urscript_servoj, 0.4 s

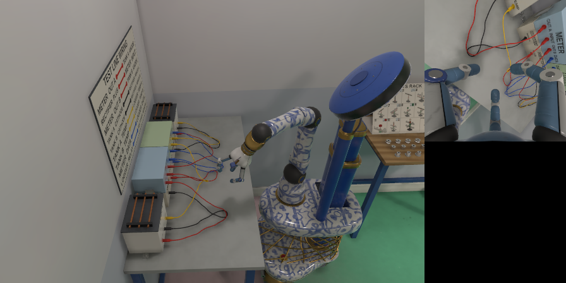R joints -31 -10 8 93 -19 75 104, 410 184 222, 50 -3 -87, 37 -89 25, 59, tips 0 -38 139, 33 19 140, -32 19 140. Torso joints 288. Base. Camera 459 1096 1134, 1 -78 -63, -100 1 -3
servoj([-0.5393, -0.1745, 0.1356, 1.6259, -0.3329, 1.3018, 1.8180])
rq_move(149)
set_thumb([0.000, -0.038, 0.139])
set_index([0.033, 0.019, 0.140])
set_middle([-0.032, 0.019, 0.140])
set_torso([0.288])
set_base([0.000, 0.000, 0.0000])

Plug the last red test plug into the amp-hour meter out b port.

halt
